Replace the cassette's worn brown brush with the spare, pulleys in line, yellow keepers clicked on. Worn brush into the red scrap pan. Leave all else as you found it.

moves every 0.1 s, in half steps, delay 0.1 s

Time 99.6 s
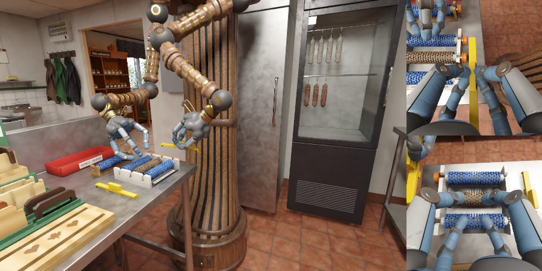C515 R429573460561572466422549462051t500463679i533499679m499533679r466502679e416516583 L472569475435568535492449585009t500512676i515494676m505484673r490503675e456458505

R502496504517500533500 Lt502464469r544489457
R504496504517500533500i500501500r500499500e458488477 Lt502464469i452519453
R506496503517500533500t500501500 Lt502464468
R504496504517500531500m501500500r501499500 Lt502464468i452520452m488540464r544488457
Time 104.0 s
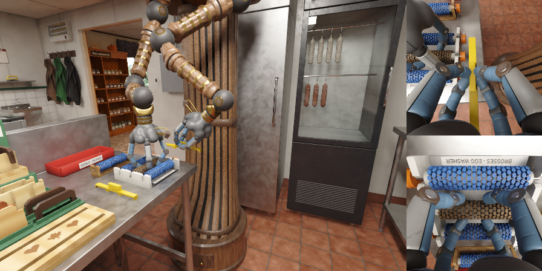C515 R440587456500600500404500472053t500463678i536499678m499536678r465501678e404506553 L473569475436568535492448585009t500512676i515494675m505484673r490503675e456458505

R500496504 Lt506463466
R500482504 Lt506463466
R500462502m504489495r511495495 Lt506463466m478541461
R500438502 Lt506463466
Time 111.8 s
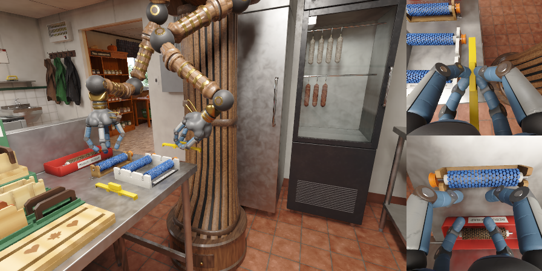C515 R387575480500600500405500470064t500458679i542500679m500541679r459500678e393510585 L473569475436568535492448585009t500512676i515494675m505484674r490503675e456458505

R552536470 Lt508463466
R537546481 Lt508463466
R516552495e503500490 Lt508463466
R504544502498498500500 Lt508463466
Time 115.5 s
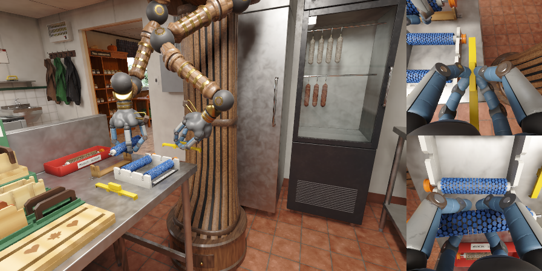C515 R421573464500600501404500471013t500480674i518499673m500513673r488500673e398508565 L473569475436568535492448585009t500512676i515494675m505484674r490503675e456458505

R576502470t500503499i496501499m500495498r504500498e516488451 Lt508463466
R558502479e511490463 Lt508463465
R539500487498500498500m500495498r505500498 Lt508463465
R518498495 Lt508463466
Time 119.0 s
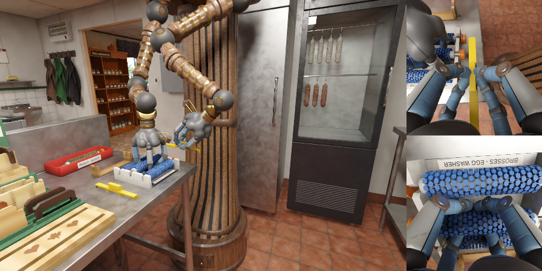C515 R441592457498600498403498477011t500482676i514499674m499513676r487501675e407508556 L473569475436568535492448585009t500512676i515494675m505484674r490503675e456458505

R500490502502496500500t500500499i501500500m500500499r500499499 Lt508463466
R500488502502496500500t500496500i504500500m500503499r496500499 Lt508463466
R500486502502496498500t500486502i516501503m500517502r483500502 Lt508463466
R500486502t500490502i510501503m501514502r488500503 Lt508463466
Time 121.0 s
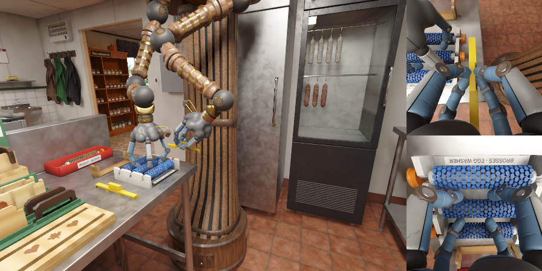C515 R441586457499600499404499472067t500458678i546501680m501545680r458500679e405507555 L473569475436568535492448585009t500512676i515494675m505484674r490503675e456458505

Ri500496500m495500500 Lt508463466
Lt508463466
R502496504i500496500m496500500 Lt508466470i456524458m476537466r538479465
R502484504 Lt508469474i460525463m475534471r534478470
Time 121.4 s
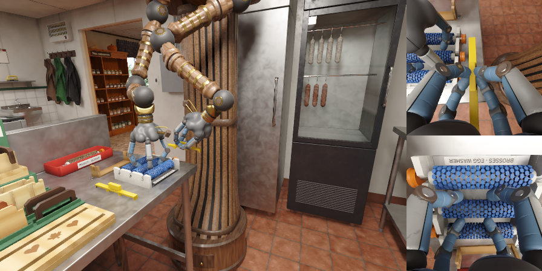C515 R441586457500600499404499472065t500458678i545500680m499543679r458500679e405507555 L473569475436568535492448585009t500512676i515494675m505484674r490503675e456458505

R498462500i500498500e487490489 L494500502t508471476i462526467m474531474r532477473
R494440497i498502499m502499499e479486486 L486500505t507472478i464526469m475529476r530478475
R474438480i497503499m504499499 L472502506498502500500t507473479i466525471m476527478r528478477
R448450458m503499499 L456504508496502500500t507474480i467525472m476526479r527479478
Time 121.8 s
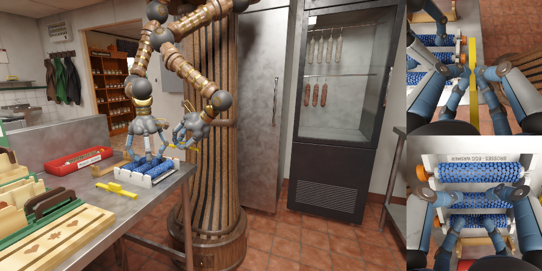C515 R439577456500600500404500472065t500458678i544498679m497542679r458500679e403506554 L471569476436568535492448585009t500512676i515494676m505484674r489503675e456458506

R431460444 L447506510496502500500t506475481i467524474m477526480r527479479
R427466438e461456445 L447506510496502500500t506475482i468524475m477525481r526479480e485482515
R429472440496500494500t500505500i494501500m500494500r506500500e462460455 L454504508t506475482m477524482
R433478441491500485500t500511500i489501500m500489500r511500500e466468475 L470502506498502502500t506475482i469524475
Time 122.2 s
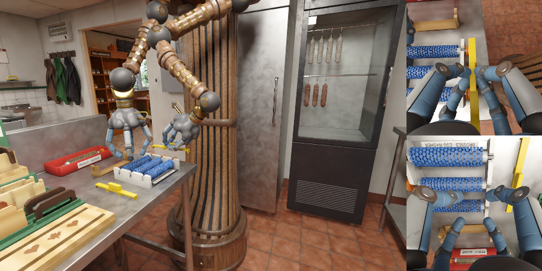C515 R424568443500600500404500472064t500459678i542500679m500542679r458500679e396499545 L459571477436569535494451587010t500513676i515494676m504484674r489503675e452454510

R448490454486500477500t500508500i492500500m500492500r508500500 L484500505t506476482r526479481
R465502469484500473500t500507498i489500496m500489496r511500496 Lt506476482i469524476
R480512480481500469500t500501500i498500500m500498500r502500500 Lt506476482m478523483r525479481
R484516481481500469500t500503499i494500498m500495498r505500498 L504498502t506476482
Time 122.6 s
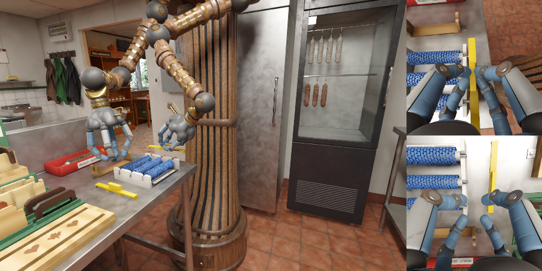C515 R414567433519598491405515471041t500469678i530500677m500530677r471500677e390495543 L456571478436568535495451587010t500513676i515494676m504484674r489503675e451453512

R486518481481500469500t500512495i482500492m500483492r517500492 Lt506476482
R486516481481500469500t500500501i499500500m501500500r500499500 Lt506476482
R485516483481500469500t500506497i491500496m500490496r510500496 Lt506476482
R485516483481500469500t500494503i509500505m500509505r491500505 Lt506476482
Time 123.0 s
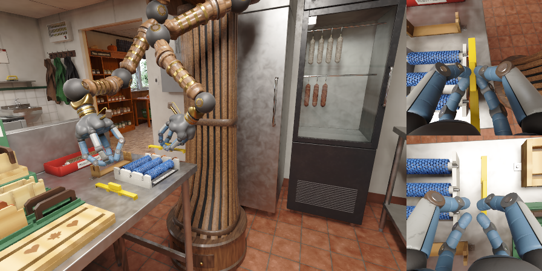C515 R411571428541589478411533468029t500474677i522500675m500523675r478500675e390497547 L456571478436568535495451587010t500513676i515494676m504484674r489503675e451453512

R487514483484502471500t500505498i494500498m500494498r506500498 Lt506476482i470524476
R489512485486502475500t500495503i509500504m500509504r491500504 Lt506476482
R493510491488500481500r493500503 Lt506476482
R498506494491500487500 Lt506476482
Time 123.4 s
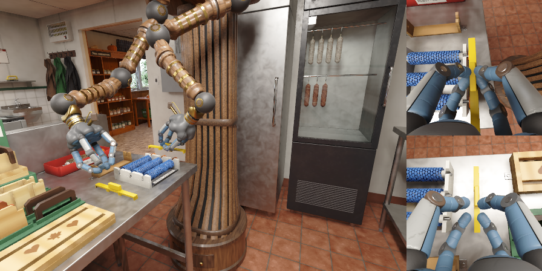C515 R408574424558575468419547464032t500473677i525500677m500525676r476500676e390497546 L456571478436568535495451587010t500513676i515494676m504484674r489503675e451453512

R500502498 Lt506476482
R500498500498502498500i501500501m500501501 Lt506476482
Lt506476482
Lt506476482
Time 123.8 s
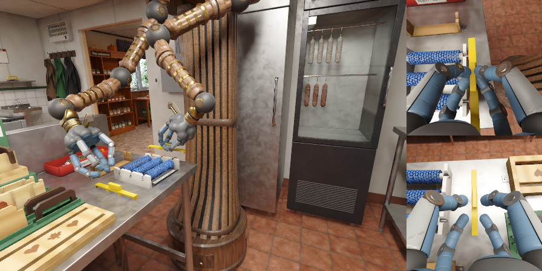C515 R408575423561571466422550463040t500470679i530500679m500530679r470500679e390496545 L456571478436568535495451587010t500513676i515494676m504484674r489503675e451453512

Lt506476482r525480481
Lt506476482
R504498502 Lt506476482
Lt506476482
R504498504 Lt506476482
Lt506475482
Lt506475482
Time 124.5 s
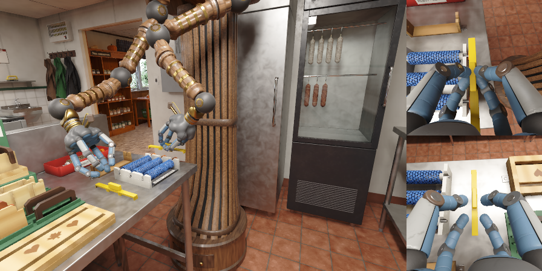C515 R408575423561571466422550463040t500470679i530500679m500530679r470500679e390496545 L456571478436568535495451587010t500513676i515494676m504484674r489503675e451453512

Lt506475482
L500500500t506475482
L489502493t506475482
L481506486500502500500t506475482
L477512484t506475481
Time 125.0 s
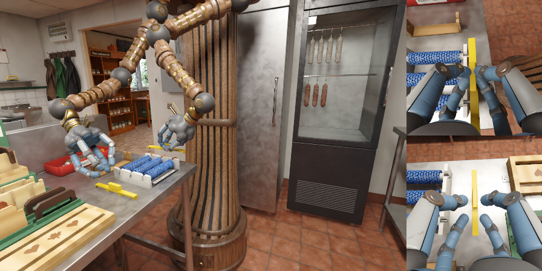C515 R408575423561571466422550463040t500470679i530500679m500530679r470500679e390496545 L455572477436568535495451587010t500513676i515494676m504484674r489503675e451453512

L481518486500502498500t506475481
L491524493t506475481
L500526500t506475481
L504526502t506475481
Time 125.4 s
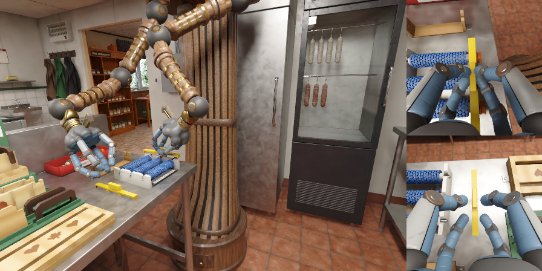C515 R408575423561571466422550463040t500470679i530500679m500530679r470500679e390496545 L450576474437569536496451587010t500513676i515494676m504484674r489503675e452455511

L502524500t506475481
L502528502t506475482m478522484
L502534502t500478486i469506478m495524483r529496478e514530505
Le511528509
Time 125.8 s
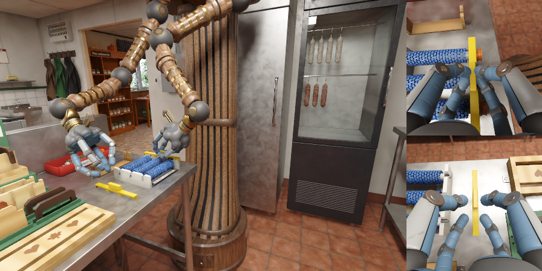C515 R409574423561571466422549463040t500470679i530500679m500530679r470500679e390496545 L450579474436568536497451587009t500513676i516495676m505485673r490504675e454458509

hold
hold
hold
L500518506
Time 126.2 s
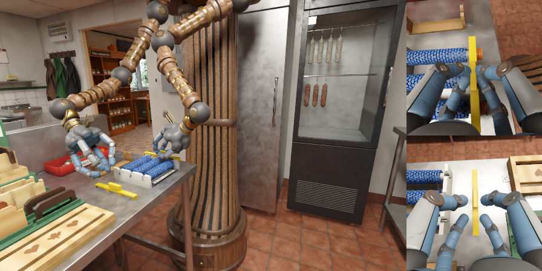C515 R408575423561571466422550463040t500470679i530500679m500530679r470500679e390496545 L451579474436567536497450587009t500515677i516496676m506487672r490506674e455460510

L500506506
L500496506
L500488504
L500486504
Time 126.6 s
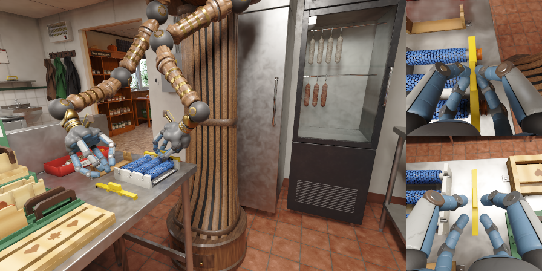C515 R408575423561571466422550463040t500470679i530500679m500530679r470500679e390496545 L451579474437568536496451587009t500514677i516494676m506485673r490505675e454459512

hold
R504496504
hold
R504500502 Lt500481487i472508480m495522485r526497480
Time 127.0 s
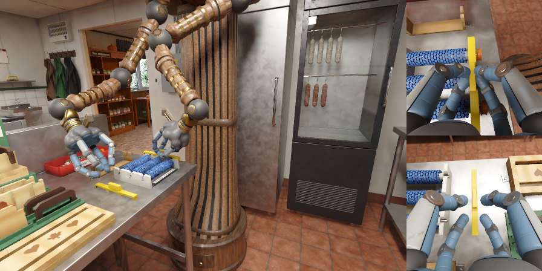C515 R408575423561571466422550463040t500470679i530500679m500530679r470500679e390497546 L450578474437569536496451587009t500513677i516493676m505484673r490504675e453458513

R512504497500498500500 L504502502t500485490i477508485m495517489r521497485
R519510492 L504508502t500490494i484504491m496512494r515497491
R531524487500498500500 Lt500496498i494502497m499504498r506499497
R541536483 L504496500t500500499i500499500m500499500r500499500
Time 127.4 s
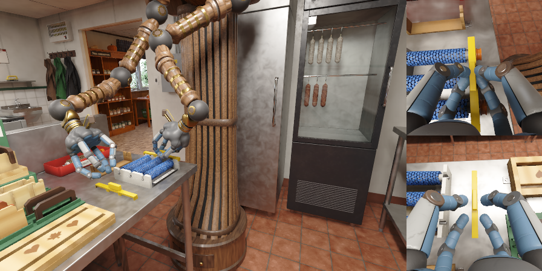C515 R410576422562571466422550462040t500470679i530500679m500530679r470500679e391496544 L450579474437569536496451587010t500513677i516494676m506484673r489504675e453458512

R537544483500498502500 L510488495t500500499i501500500r499499500
R527546488 L517474491t500501499i501501499m499498500r498499499
R516536495 L533454485t500508500i506502500m498492501r492498500
R508524501t500503500i497500500m500497500r502500500 L546442478500496502500t500506501i504503501m497493503r493497501e498476472
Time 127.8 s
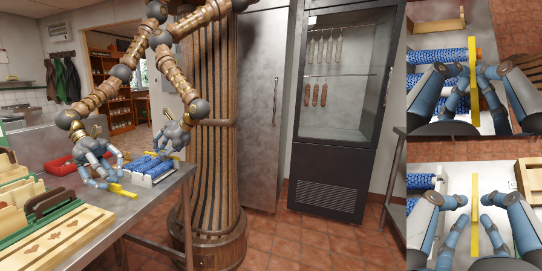C515 R417585418562571468423550461040t500470679i530500679m500530679r470500679e395492534 L452576473437569536496451587015t500516677i518494677m505482674r486504676e453457512

R502510502t500505500i495500500m500495500r504500500 L565448464502484502500t500510501i509504502m497488503r487497502
Rt500505500i494500500m500495500r504500500 L582464453504474502500t500512501i513504502m497484503r485498502
Rt500505500i494500500m500494500r505500500 L594476446504466502500t500516501i517503501m498481502r482499502
R504498504t500505500i494500500m500494500r505500500 L594482444504464502500i512502501m499487502e542500422
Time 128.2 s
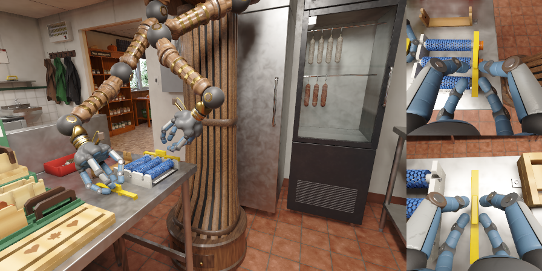C515 R417589418562571467422550461032t500475679i526500679m500526679r473500679e397491531 L465565465433568529486450586040t500528678i528498678m502468677r473501677e454454504

Rt500505500i494500499m500494499r505500500 L586484449502466502500m499494501e542498426
Rt500505500i494500499m500500499r499500500 L575486458502472500500t500502500m499500500e537500441
Rt500501499i499500499m499497498r502501499 L554490469502480500500m499503500
Rt500504497i494500496m499491496r508501496 L535492481502486500500m500504500
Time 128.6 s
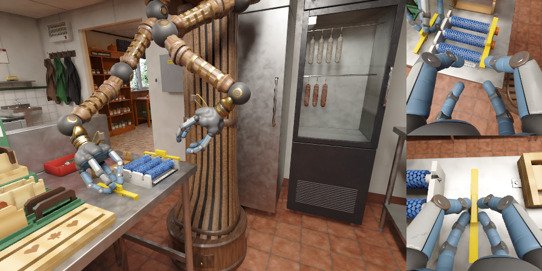C515 R418589418562572467422549461024t500480679i520500679m501523680r476499680e397491532 L483562453427567513466448578063t500539679i539500679m500456679r461501679e463454489

Rt500507496i489499494m499485494r514501494 L517496493500492500500
Rt500510495i485499492m499483492r517501492
Ri487498493r515502492
Rm497486493r513504493
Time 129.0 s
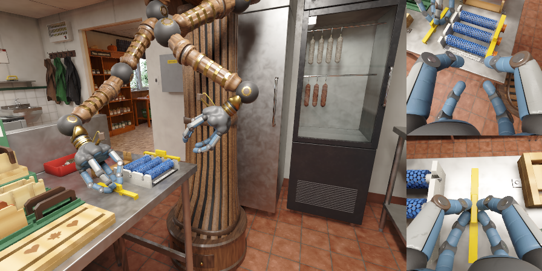C515 R418589418562571467422549461019t500481678i518501678m502520679r479498678e397491532 L488561450426567508461448576060t500539679i539500679m500460679r461501679e465454486

Ri488497494
hold
Ri488496494 L500498502
R500494504
L500500502
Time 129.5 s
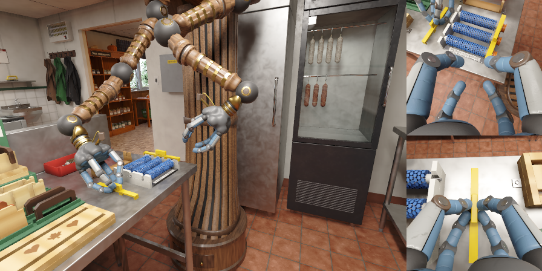C515 R418589418562571467422549461019t500481678i518501678m502520678r479498678e397491532 L488561450426567508461448576060t500539679i539500679m500460679r461501679e465454486

hold
Ri488495494m495486493r513506493
hold
R502492504t500515491i479495487m495477486r522506487
